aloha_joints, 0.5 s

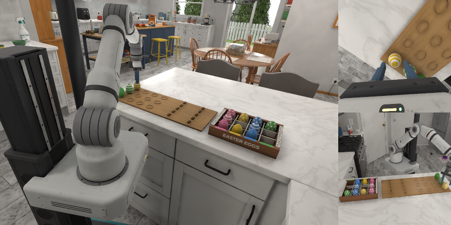R joints -97 43 73 0 64 75, -24 644 74, 0 0 -100, 38 -93 0, 50. Torso joints 508. Base. Camera 322 -434 475, -11 87 -48, 99 15 6
[-1.701, 0.749, 1.276, -0.004, 1.116, 1.315, 0.45, 0.508, 0.000, 0.000, 0.000]

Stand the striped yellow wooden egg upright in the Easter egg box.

[-1.702, 0.767, 1.293, -0.005, 1.080, 1.316, 0.45, 0.508, 0.000, 0.000, 0.000]
